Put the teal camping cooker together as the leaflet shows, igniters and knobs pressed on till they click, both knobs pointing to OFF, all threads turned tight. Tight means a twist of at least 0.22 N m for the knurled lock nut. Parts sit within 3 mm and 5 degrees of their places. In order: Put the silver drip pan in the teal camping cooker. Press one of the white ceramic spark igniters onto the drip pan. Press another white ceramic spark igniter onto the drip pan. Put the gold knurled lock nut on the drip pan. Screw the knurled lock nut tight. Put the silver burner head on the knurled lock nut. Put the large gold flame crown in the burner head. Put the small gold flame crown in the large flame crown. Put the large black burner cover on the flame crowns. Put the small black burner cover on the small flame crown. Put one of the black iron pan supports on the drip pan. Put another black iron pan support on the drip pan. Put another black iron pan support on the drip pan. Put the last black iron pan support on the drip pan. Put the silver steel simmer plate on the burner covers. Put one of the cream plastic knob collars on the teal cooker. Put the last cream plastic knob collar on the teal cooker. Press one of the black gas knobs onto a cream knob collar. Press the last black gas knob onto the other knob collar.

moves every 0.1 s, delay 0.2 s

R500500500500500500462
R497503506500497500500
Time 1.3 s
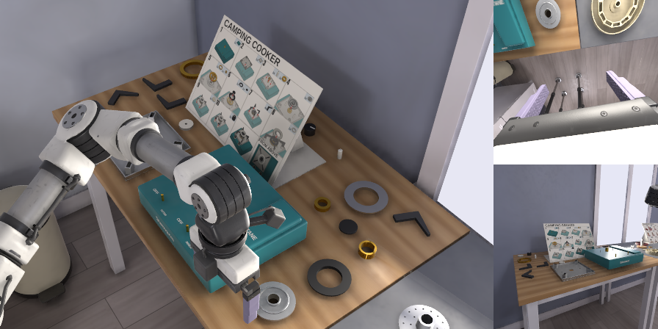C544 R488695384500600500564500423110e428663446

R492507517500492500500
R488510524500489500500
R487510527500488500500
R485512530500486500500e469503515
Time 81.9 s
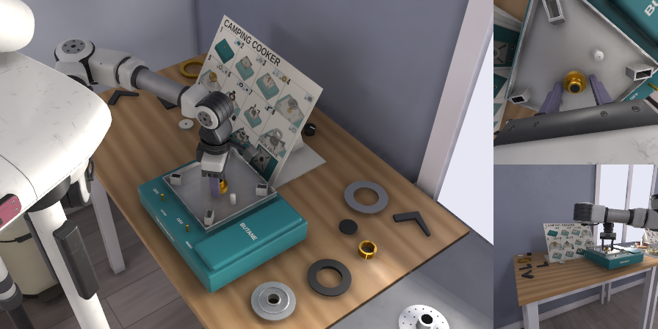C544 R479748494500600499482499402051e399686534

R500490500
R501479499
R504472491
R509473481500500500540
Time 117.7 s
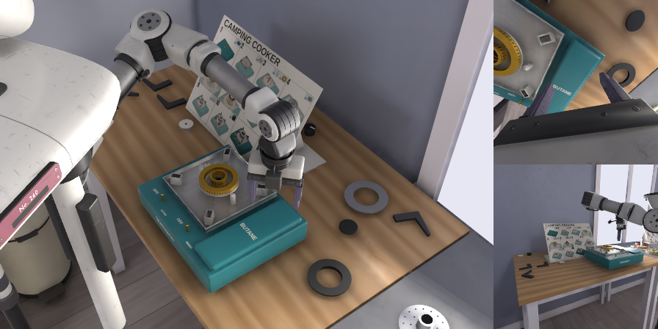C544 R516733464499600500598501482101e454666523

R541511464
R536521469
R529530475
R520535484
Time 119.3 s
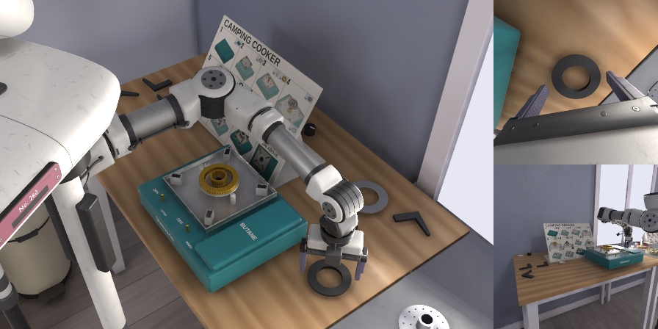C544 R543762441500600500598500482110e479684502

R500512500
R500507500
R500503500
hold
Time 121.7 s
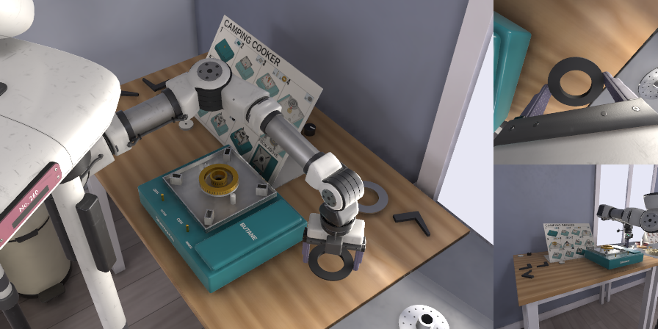C544 R541748443501600500598499481097e476676505

R465479531
R461488534
R460494536
R459497536
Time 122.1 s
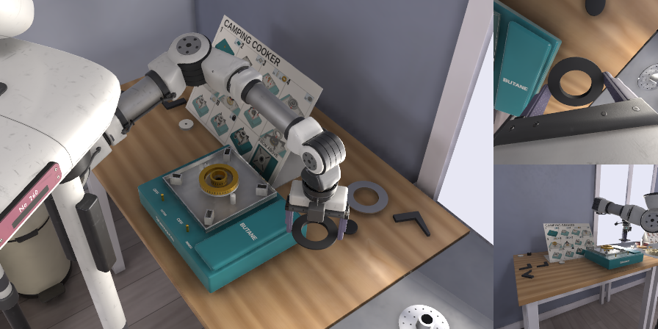C544 R531737451501600500598499480097e466669514

R459499536
R459499536
R459499536
R459499536
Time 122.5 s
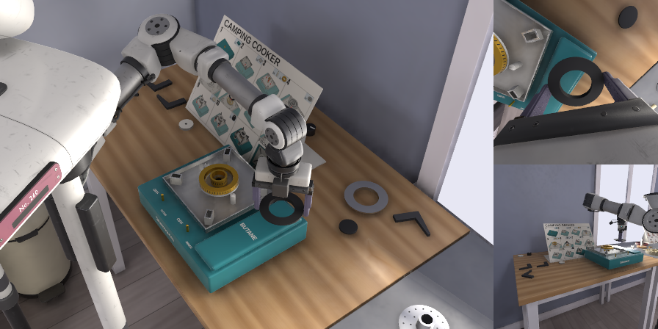C544 R514735466501600500598499481097e449667527

R459499535
R460499535
R462501534e445499512
R465503531
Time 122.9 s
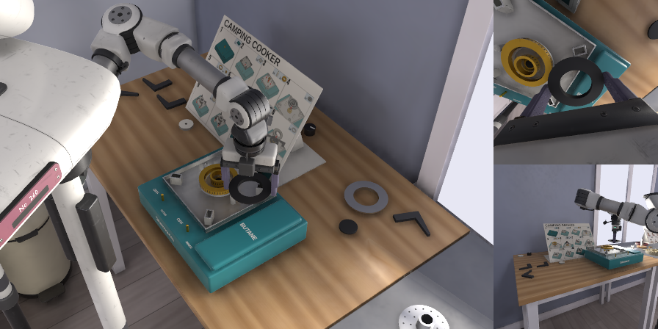C544 R494735482501600500598499480097e421666538

R473506523
R482508516
R491507508
hold
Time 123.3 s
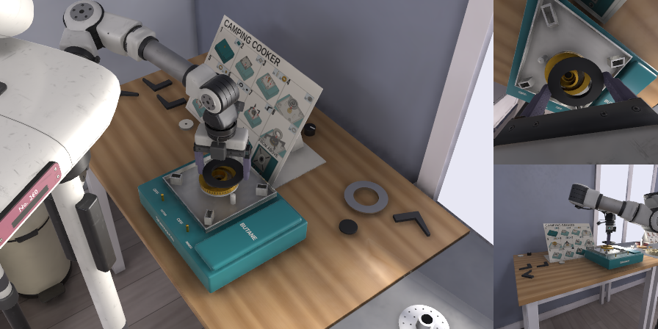C544 R482736492501600500598499481097e406666540

hold
R500499500500499500500
hold
hold
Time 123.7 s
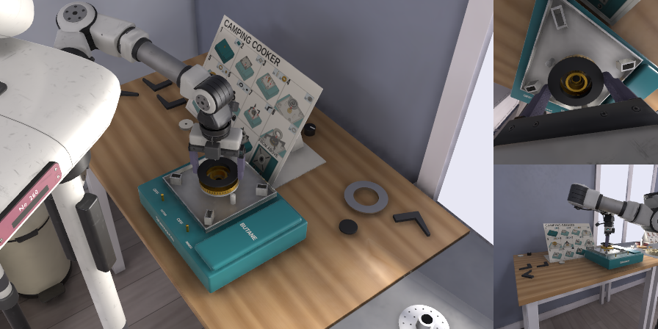C544 R479738494500600500598500481097e403667541

R500502499
R500504499
R500508499
R500510499
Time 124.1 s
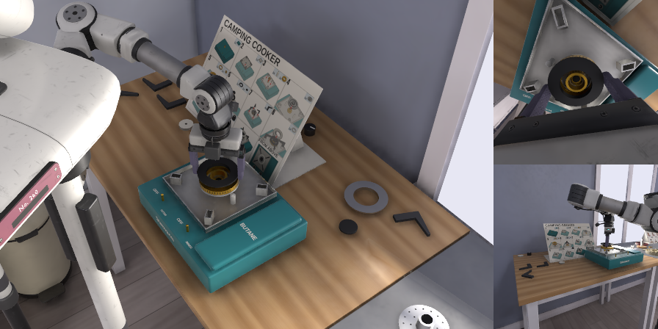C544 R479739494500600500598500481097e403668541

R501507499
hold
R500500500
hold
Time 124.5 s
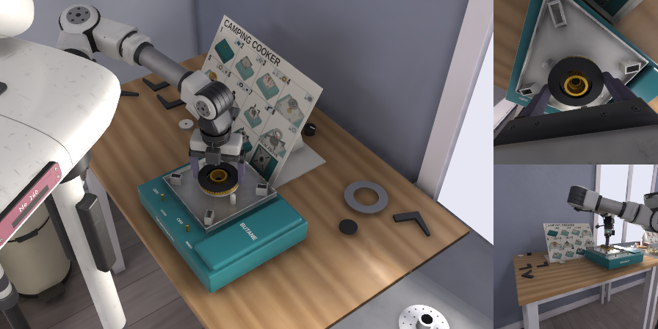C544 R480742494500600500598500481097e404669541

R500500500500500500512
hold
hold
hold
hold
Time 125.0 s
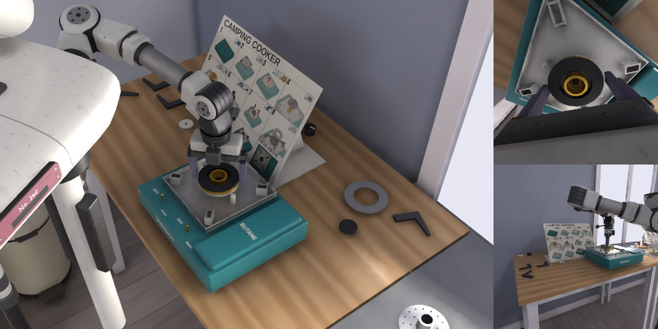C544 R480742494500600500598500481109e404669541

hold
R500489500
R503478500
R519477496
R537485491500500501460
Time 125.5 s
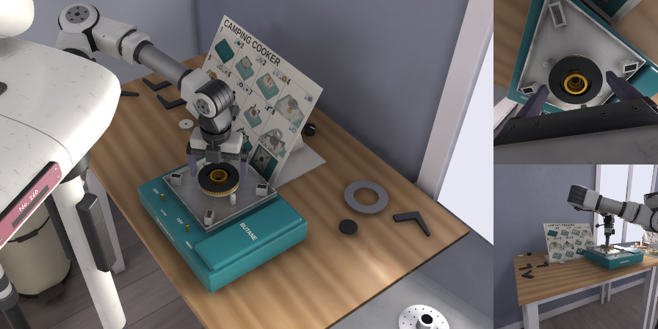C544 R480737494500600500598500481109e404667541

R550492488500500501460
R554497488500500500460
R555499488
R555500487
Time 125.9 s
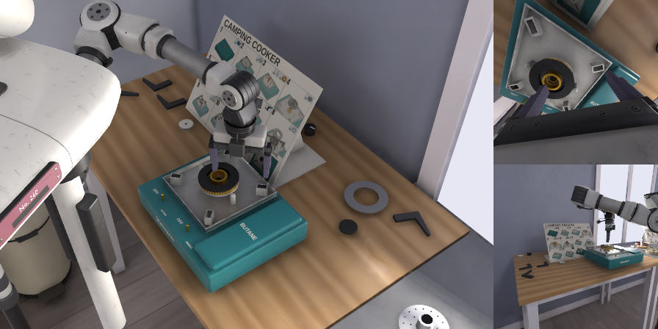C544 R496733491499600500598501481109e417665539

R556501487
R556501487
R555501488
R555502488
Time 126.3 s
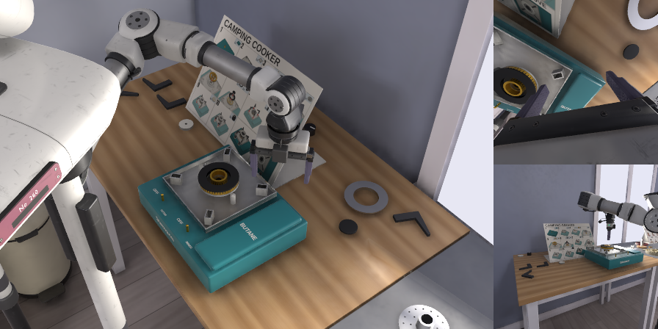C544 R522733485499600500598501481109e444668530

R555507488500500499467
R553512488
R545522490
R536531492
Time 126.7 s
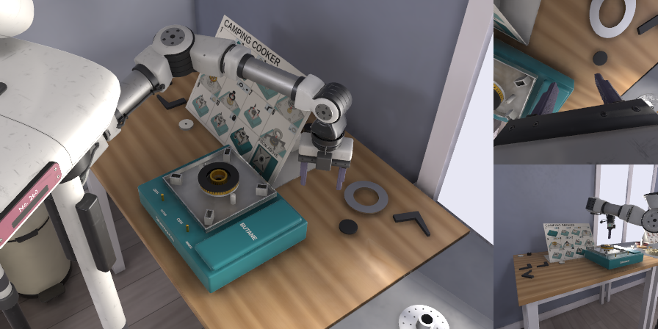C544 R544735480499600499598500481065e463673519

R525535495
R517535497
R510535499
R506535499
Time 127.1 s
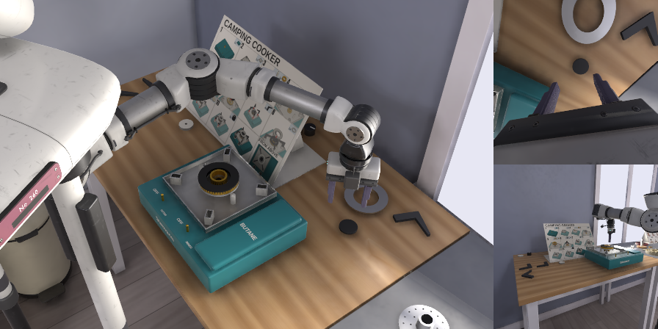C544 R556748478500600499598500482065e472681511

R503530500
R501524499
R500514500
hold
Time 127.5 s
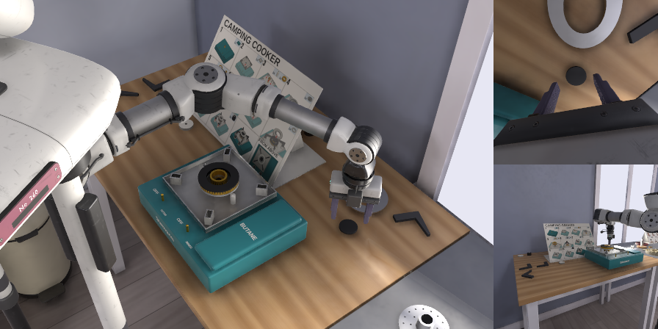C544 R558759478500600499598500481065e474687509

hold
hold
R500505500
R500510500501501501500
R500513500
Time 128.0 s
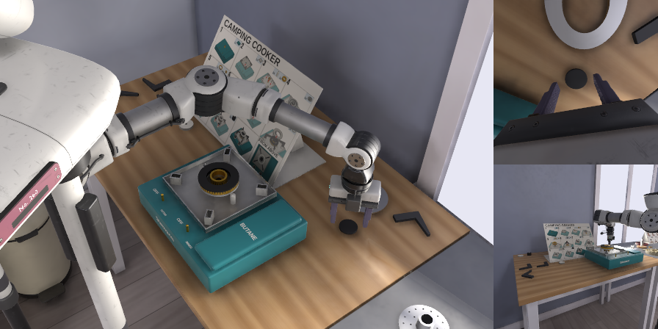C544 R558762478501600500598499482065e474689509

R501511500
R500507500
hold
hold
